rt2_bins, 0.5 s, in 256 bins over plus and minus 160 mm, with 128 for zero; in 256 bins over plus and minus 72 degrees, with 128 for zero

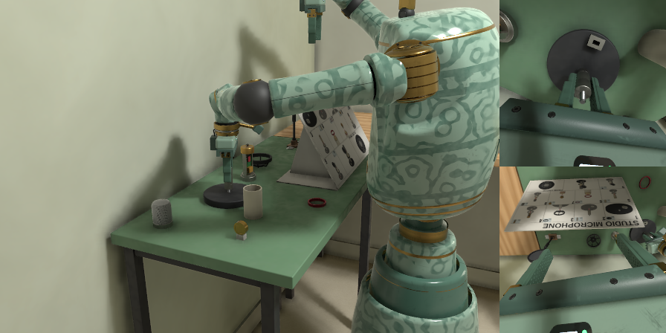R 334 -240 410, 0 0 -100, 0 100 0, 110. L 525 77 68, 2 0 -100, -19 98 0, 23. Base. Camera 124 1264 528, 26 -91 -33, -96 -26 -3

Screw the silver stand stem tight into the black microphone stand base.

0 128 128 128 128 128 128 0 126 127 128 128 128 128 216 128 128 128
